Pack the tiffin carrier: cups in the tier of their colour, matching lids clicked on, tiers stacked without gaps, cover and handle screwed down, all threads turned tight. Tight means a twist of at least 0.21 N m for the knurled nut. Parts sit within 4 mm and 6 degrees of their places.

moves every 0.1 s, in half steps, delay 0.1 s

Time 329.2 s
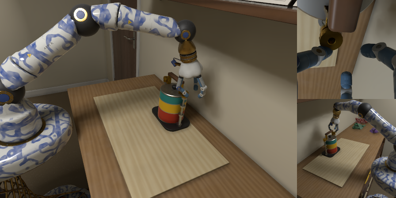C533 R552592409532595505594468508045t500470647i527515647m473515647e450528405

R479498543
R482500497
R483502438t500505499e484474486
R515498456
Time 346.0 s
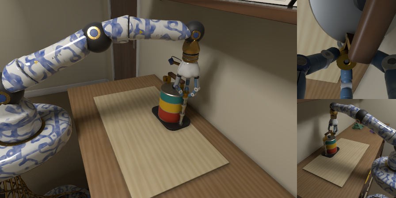C533 R546596415508599507596491525023t500481648i517510648m483510648e461541401

R501500502500528500500t500523486i473484480m527484480
R499498502500534500500t500522487i474485482
R499498502500536500500m524483482
R499498502499536498500t500521488m522482483
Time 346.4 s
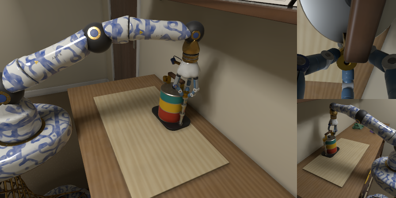C533 R546596414508600505599491508020t500482646i517508646m486511646e460541402

R501498502499536498500i473487482m522481483
R501498504500538500500
R501498504500538500500
R501498504500536500500i472489482m521481483
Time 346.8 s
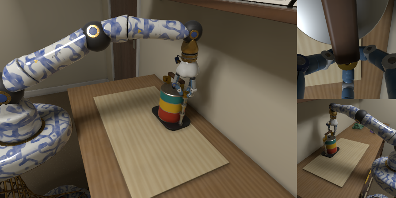C533 R546596414509600503598491481021t500482646i518508646m486511646e459541404

R501498504499534498500
R501498504499522498500
hold
hold
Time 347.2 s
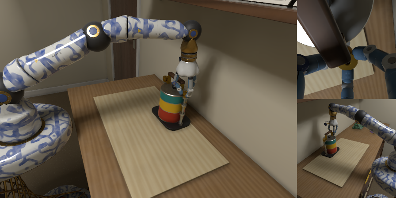C533 R545596414510600500591491460020t500482646i518507646m486510646e459541405

Ri471490481m521481483
hold
R501498504502502499500
hold
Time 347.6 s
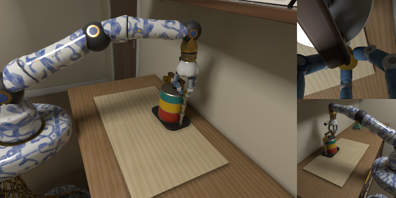C533 R545596414510600500591491459020t500482646i517508646m485508645e459541405

hold
R500500500500500500500
hold
Rm522484485
hold
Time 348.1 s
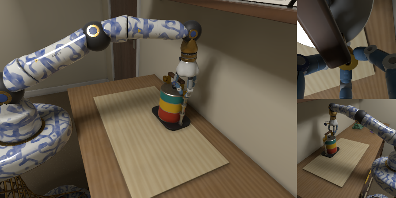C533 R545596414510600501591491460020t500483646i518508646m485507645e459541405

R500500500500500500500
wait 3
Rt500514493i479491488m516489490
Rt500504498i493498497m505497497
Rt500499500i500501500m499500500
Rt500499500i500501500m499500500
Rt500498500i501501500m498500500
Rt500498500i501501500m498501500
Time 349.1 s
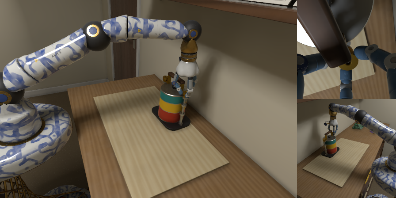C533 R545596414510600501591491460025t500480646i520510646m483509646e459541405

Rt500496500i503502500m497502500
hold
Rt500497500i501502500m497502500
Rt500498500m497502501
R500498500500496500500i500501500
